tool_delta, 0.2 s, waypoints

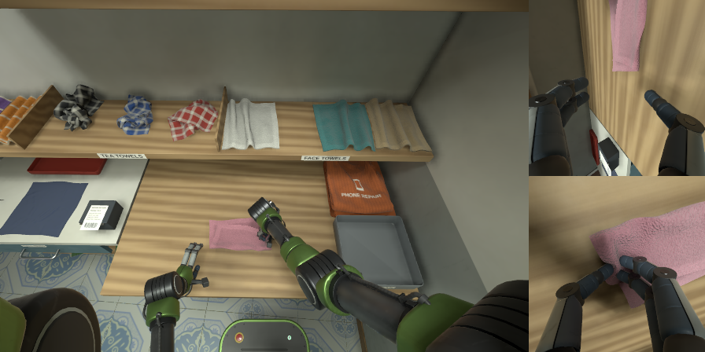R 14 992 387, -20 98 3, -97 -21 16, 5, tips 0 -13 146, 12 12 146, -12 6 147. L -241 876 265, 12 58 80, -9 81 -58, 78, tips 0 49 145, 12 -47 146, -12 -47 146. Base. Head 0 54. Camera 1013, 0 81 58, 100 0 0

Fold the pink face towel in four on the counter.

R501498502501500500495t500534479i500473486m500474484 L500500500500500500501t500500500i500500500m500499500 B500500500 E504500
